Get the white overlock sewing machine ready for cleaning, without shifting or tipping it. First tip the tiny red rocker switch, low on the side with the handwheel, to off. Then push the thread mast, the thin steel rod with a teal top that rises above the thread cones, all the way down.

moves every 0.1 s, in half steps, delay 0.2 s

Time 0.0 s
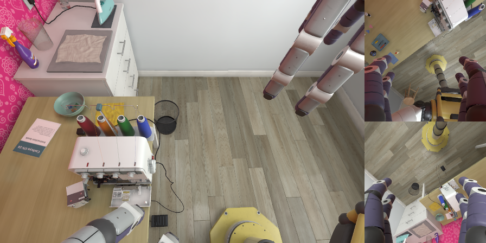C560 R564556321500600500444500417202t529383735i529616735m471616735r471384735e676507337 L475565224500600500556500583202t529617735i529383735m471383735r471617735e494525116

hold
Rt500512505i500494503m500494503r500506503
Rt500558516i500470511m500470511r500530511
Rt500609511i500435516m500435516r500565516
Rt500643484i500420513m500420513r500580513
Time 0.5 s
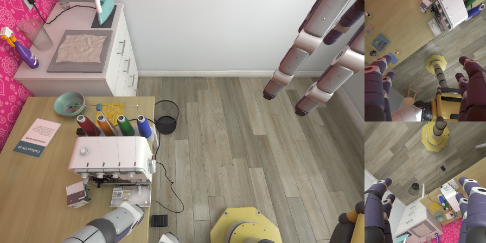C560 R564556321500600500444500417202t529384735i529616735m471616735r471384735e676507337 L475565224500600500556500583202t529617735i529383735m471383735r471617735e494525116

Rt500622462i500427504m500427504r500573504
Rt500570467i500456499m500456499r500544499
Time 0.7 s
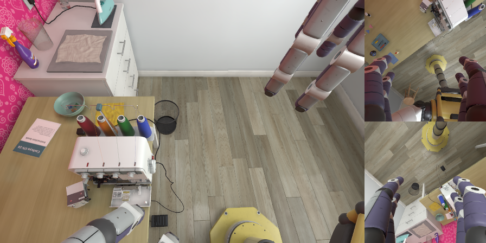C560 R564556321500600500444500417126t529439750i529590745m471590745r471410745e676507337 L476565224500600500556500583202t529617735i529383735m471383735r471617735e494525116

Ri500488499m500487499r500513499
Rt498526482i500485499m500499499r500501499
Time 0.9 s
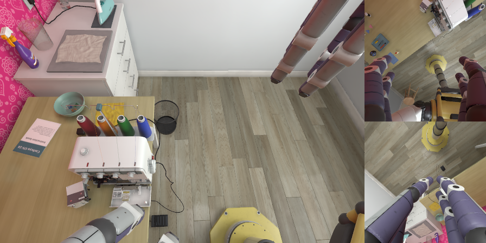C560 R564556321500600500444500417000t529528735i529545752m471539752r471461752e676507337 L476565224500600500556500583202t529617735i529383735m471383735r471617735e494525116

Rt490509491i500455482m500489487r500511487
Rt480483501i500458457m500488458r500512458
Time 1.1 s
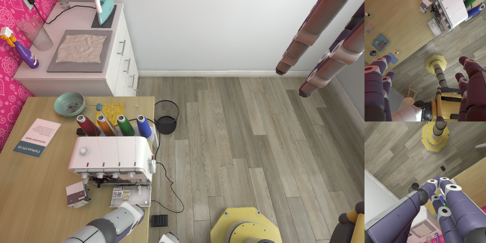C560 R564556321500600500444500417000t529534732i529551752m471521750r471479750e676507337 L476565224500600500556500583202t529617735i529383735m471383735r471617735e494525116

Rt477472502i500464431m500492433r500508433
Rt478464504i500476432m500507438r500493438
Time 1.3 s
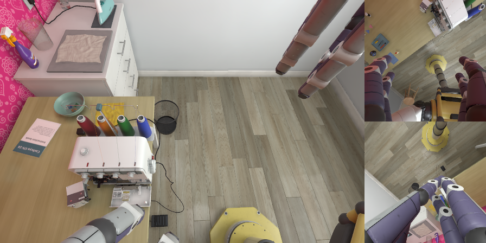C560 R564556321500600500444500417000t528535731i529551751m471519748r471481748e676507337 L476565224500600500556500583202t529617735i529383735m471383735r471617735e494525116

Rt491479502i500488454m500505465r500495465
Rt495488501i500507490m500505484
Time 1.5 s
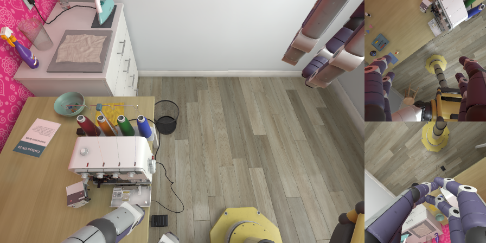C560 R564556321500600500444500417000t510522731i529527723m471510714r471490714e676507337 L476565224500600500556500583202t529617735i529383735m471383735r471617735e494525116

Rt498497500i500503495m500503495r500497495
Rt499499501
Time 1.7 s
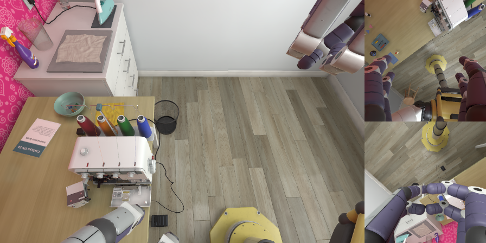C560 R564556321500600500444500417000t502501734i529517680m471515678r471485678e676507337 L476565224500600500556500583202t529617735i529383735m471383735r471617735e494525116

R496508500i500500495e497508512
R490520501500496502500i500499498e492522532
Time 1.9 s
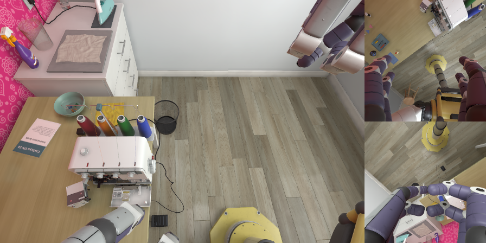C560 R564556321500600500444500417000t501499733i529518679m471516676r471485678e676507337 L476565224500600500556500583202t529617735i529383735m471383735r471617735e494525116

R480540505500492506500e491528539
R470558506499490508500e497526538
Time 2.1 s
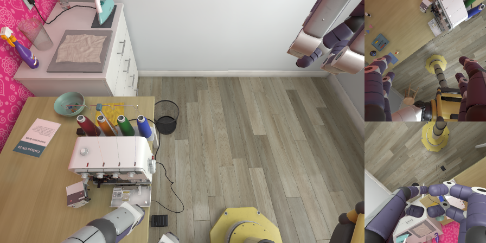C560 R564556321500600500444500417000t500499734i529520675m471518673r471483674e676507338 L476565224500600500556500583202t529617735i529383735m471383735r471617735e494524116

R462574505499486512500t500501500e501526540
R454586505499482516500t500501501i500499499e505530544
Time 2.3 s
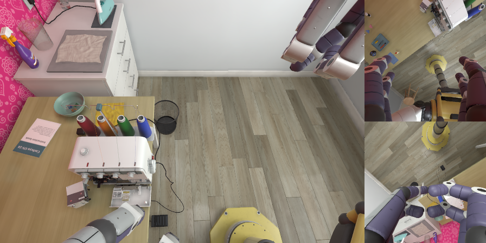C560 R562560322498600500446499416000t500499734i529519674m471518673r471482673e675510342 L476565224500600500556500583202t529617735i529383735m471383735r471617735e494525116

R451592507501480520500e511536549
R449596509500478522500e514540553
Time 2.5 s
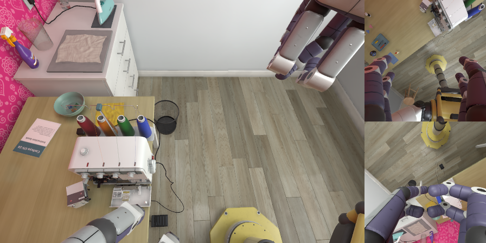C560 R559566322496600500449498414000t500499734i529519674m471518673r471482673e674513346 L476565224500600500556500583202t529617735i529383735m471383735r471617735e494524116

R451596507500476524500e518544557
R453592507500474526500e520548560
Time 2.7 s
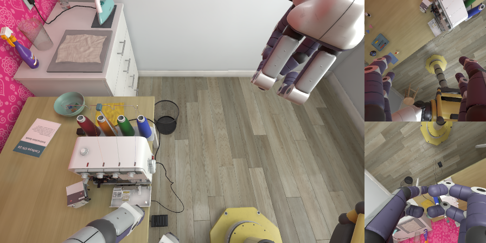C560 R552578323488599500457495410000t500500735i529518673m471518673r471482673e674516350 L475565224500600500556500583202t529617735i529383735m471383735r471617735e494525116

R451594507500474528500e522552562
R453590507500474530500e522554558
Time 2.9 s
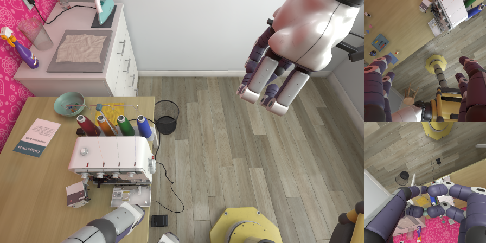C560 R546589324481598499466493406000t500500735i529518673m471518673r471482673e675521356 L475565224500600500556500583202t529617735i529383735m471383735r471617735e494525116

R455588507502474530500e522558558
R457588507502474530500e520562556
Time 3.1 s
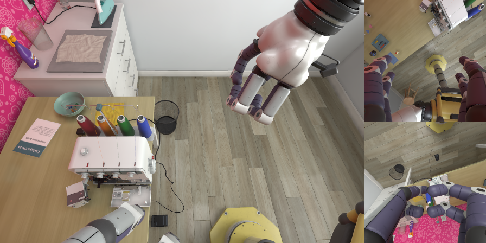C560 R540599324472596498476491403000t500500735i529518673m471518673r471482673e676526362 L476565224500600500556500583202t529617735i529383735m471383735r471617735e494524116

R455588509502474530500e518564555
R457586509504474530500e514566553
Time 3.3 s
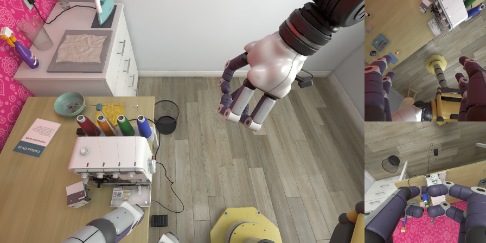C560 R535609325463593496487490401000t500500735i529518673m471518673r471482673e677532367 L476565224500600500556500583202t529617735i529383735m471383735r471617735e494525116

R457584507504474530500e513566549
R460586505504476530500e511570547
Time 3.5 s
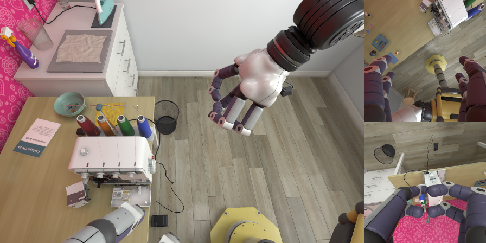C560 R529618325455589493498491400000t500500735i529518673m471518673r471482673e678538373 L476565224500600500556500583202t529617735i529383735m471383735r471617735e494525116

R459588507504476530500e507572545
R457590507504476532500e503574542
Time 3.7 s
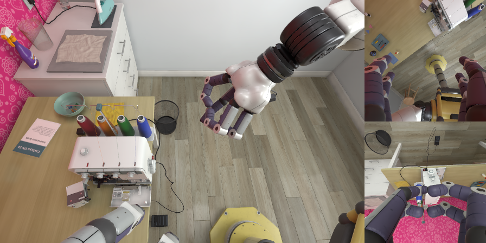C560 R524627326447584490509493401000t500500735i529518673m471518673r471482673e678545378 L476565224500600500556500583202t529617735i529383735m471383735r471617735e494525116

R457590507504478532500e499576540
R460594505504478532500e493580538
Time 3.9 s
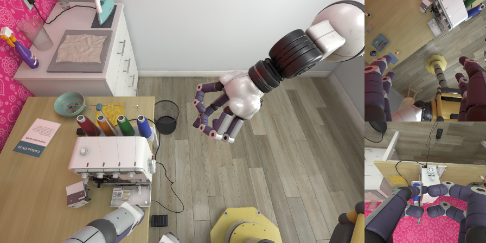C560 R519637326440579486519497402000t500500735i529518673m471518673r471482673e677552382 L476565224500600500556500583202t529617735i529383735m471383735r471617735e494525116

R457594507504478532500e488584533
R457596507504478530500
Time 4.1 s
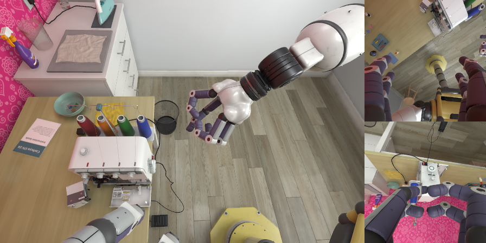C560 R514646327433572482527501404000t500500735i529518673m471518673r471482673e676560386 L476565224500600500556500583202t529617735i529383735m471383735r471617735e494525116

R460596505506480530500
R460596505506482530500
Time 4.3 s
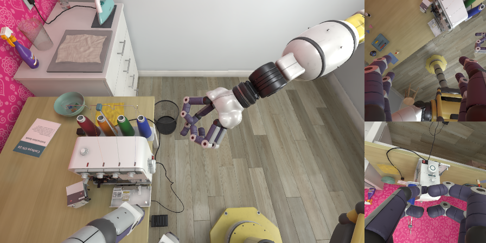C560 R508656327427564477535506407000t500500735i529518673m471518673r471482673e674569390 L476565224500600500556500583202t529617735i529383735m471383735r471617735e494525116

R464596503504484528500
R466592506504486524500e483634521
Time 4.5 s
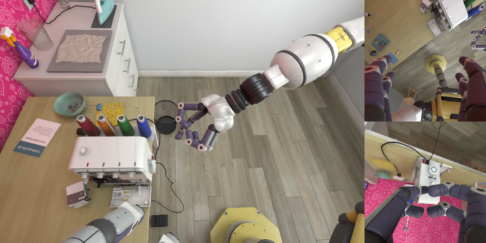C560 R504666327423557472542512410000t500500735i529518673m471518673r471482673e672579393 L476565224500600500556500583202t529617735i529383735m471383735r471617735e494525116

R466590504504488522500e485630515
R466592500502488522500
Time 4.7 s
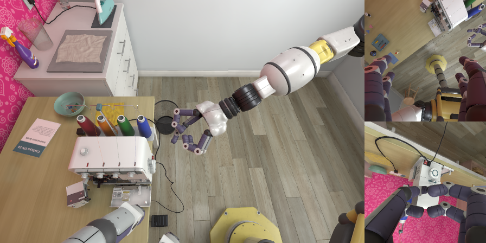C560 R499676326420550467547518413000t500500735i529518673m471518673r471482673e668590395 L476565224500600500556500583202t529617735i529383735m471383735r471617735e494525116

R470588500503490520500
R474578500503494516500
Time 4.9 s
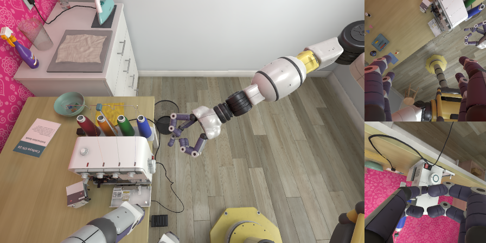C560 R495685326418544464550524417000t500500735i529518673m471518673r471482673e665600396 L476565224500600500556500583202t529617735i529383735m471383735r471617735e494524116

R480560501501498512500
R486540501501500508500
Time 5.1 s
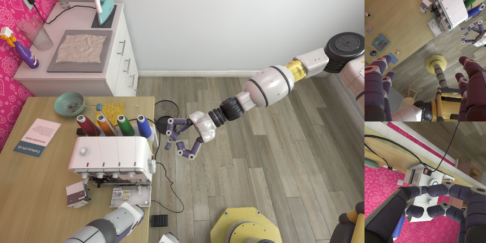C560 R492695326417539460552528420000t500500735i529518673m471518673r471482673e662612396 L475565224500600500556500583202t529617735i529383735m471383735r471617735e494524116

R492526501502500504500
R496516500
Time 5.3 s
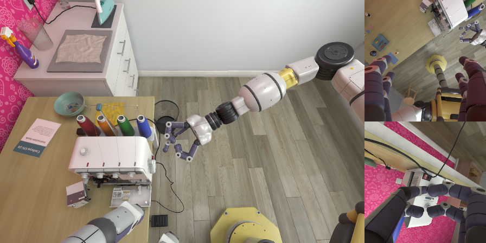C560 R489701325417536458553531421000t500500735i529518673m471518673r471482673e661622395 L476565224500600500556500583202t529617735i529383735m471383735r471617735e494524116

hold
R500500502
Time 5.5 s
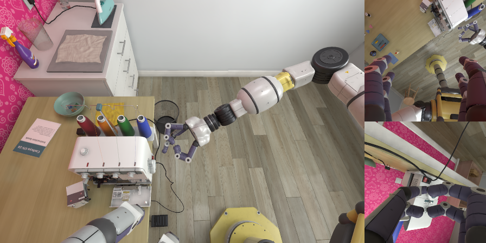C560 R488704326416535458553532421000t500500735i529518673m471518673r471482673e660625395 L476565224500600500556500583202t529617735i529383735m471383735r471617735e494524116

hold
hold
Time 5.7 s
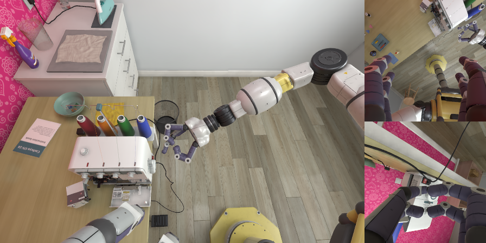C560 R488705325416534458553532421000t500500735i529518673m471518673r471482673e660627395 L476565224500600500556500583202t529617735i529383735m471383735r471617735e494524116

R500502500
R494506496
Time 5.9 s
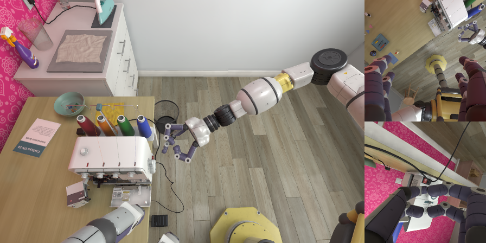C560 R488705326416534458552532421000t500500735i529518673m471518673r471482673e661627395 L476565224500600500556500583202t529617735i529383735m471383735r471617735e494524116

R487512491
R479520489
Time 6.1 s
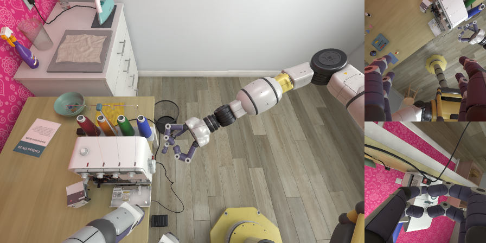C560 R488705326416535458552532421000t500500735i529518673m471518673r471482673e661627395 L476565224500600500556500583202t529617735i529383735m471383735r471617735e494524116

R473526486
R473524488
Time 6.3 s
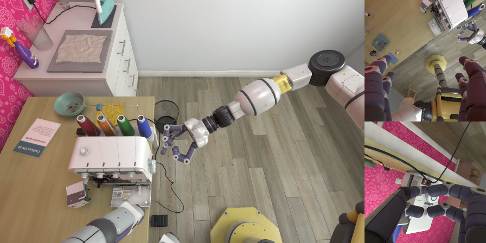C560 R486707325416535458552532421000t500500735i529518673m471518673r471482673e659628394 L476565224500600500556500583202t529617735i529383735m471383735r471617735e494524116

R474516492
R478508498
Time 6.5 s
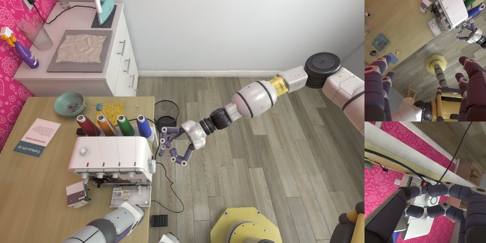C560 R484709323416535458553532421000t500500735i529518673m471518673r471482673e656630393 L476565224500600500556500583202t529617735i529383735m471383735r471617735e494524116

R484506501
R486506499
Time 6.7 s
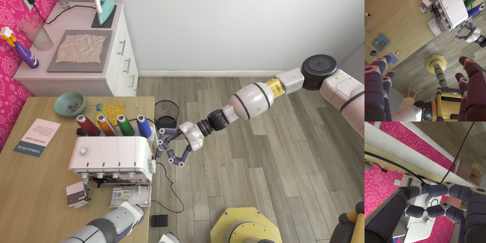C560 R480711322416534458553532421000t500500735i529518673m471518673r471482673e653632392 L476565224500600500556500583202t529617735i529383735m471383735r471617735e494524116

R486506499
R488504501
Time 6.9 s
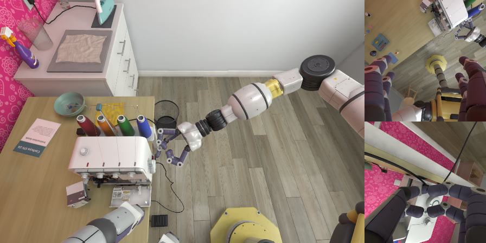C560 R479712322416534458553532421000t500500735i529518673m471518673r471482673e651632391 L476565224500600500556500583202t529617735i529383735m471383735r471617735e494524116

R488504501t500499500
R490504501
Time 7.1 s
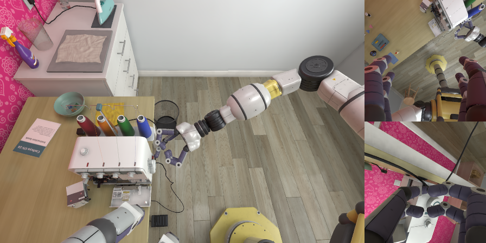C560 R477712322416534458553532421000t500501734i529518673m471518673r471482673e650633390 L476565224500600500556500583202t529617735i529383735m471383735r471617735e494524116

R490504499t500496502
R490504499t500494503
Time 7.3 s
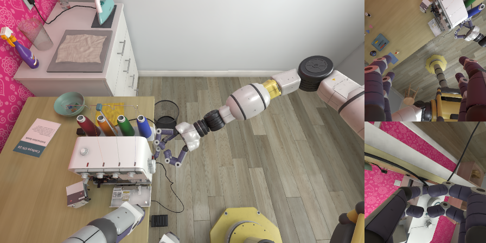C560 R477712323416534458552532421000t500504733i529518673m471518673r471482673e649632390 L476565224500600500556500583202t529617735i529383735m471383735r471617735e494524116

Rt500492504
R498502498t500491504
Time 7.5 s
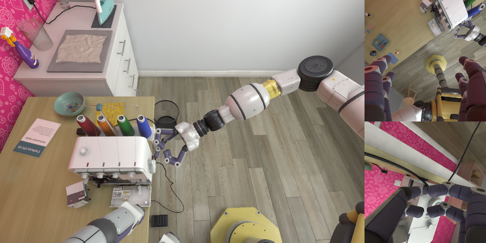C560 R476712323416534458552532421000t500505732i529518673m471518673r471482673e648632390 L476565224500600500556500583202t529617735i529383735m471383735r471617735e494524116

R508500497t500489505
R520494497t501489505
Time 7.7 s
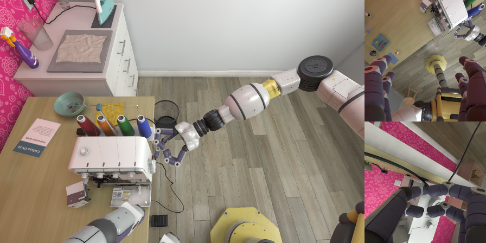C560 R476712323416534458552532421000t500505732i529518673m471518673r471482673e648632390 L476565224500600500556500583202t529617735i529383735m471383735r471617735e494524116

R534488498
R544478499t500498501
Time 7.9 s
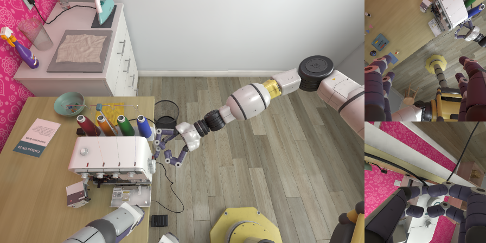C560 R478712322416535458553532421000t500500735i529518673m471518673r471482673e649632390 L475565224500600500556500583202t529617735i529383735m471383735r471617735e494524116

R546472501t500504498
R535470512t499505498
